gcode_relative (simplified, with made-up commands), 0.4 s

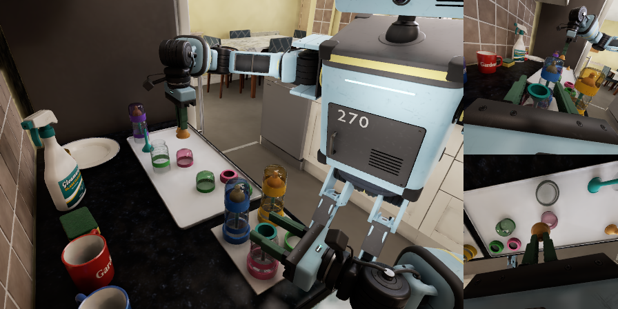R 449 -429 166, 0 -1 -100, -17 -99 1, 11. L 564 -3 123, 8 -100 1, -100 -8 1, 55. Base. Camera 881 214 516, -61 -60 -52, -71 71 1

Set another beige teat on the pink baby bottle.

T1 G91 G1 X25.0 Y92.4 Z20.8 A0.0 B-0.1 C7.1 S8.7
T2 G91 G1 X0.1 Y-0.4 Z-2.6 A0.6 B-0.1 C0.0 S75.4
